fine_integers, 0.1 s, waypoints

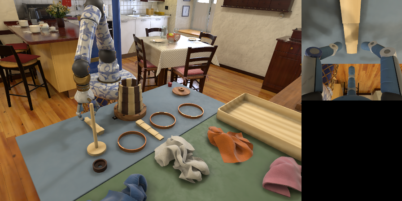R 338 -294 44, -5 0 -100, -49 -87 3, 65, tips 0 -32 147, 28 16 147, -50 29 146. Base. Camera 1162 -596 598, -65 58 -49, 65 76 4
33764,-29356,4361,30248,-7915,-758,6538,0,-3211,14684,2767,1590,14681,-5042,2877,14643,0,0,0

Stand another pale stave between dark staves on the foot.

33806,-29332,4386,30215,-8040,-683,6521,0,-3286,14698,2756,1589,14686,-4981,2829,14669,55,7,-1
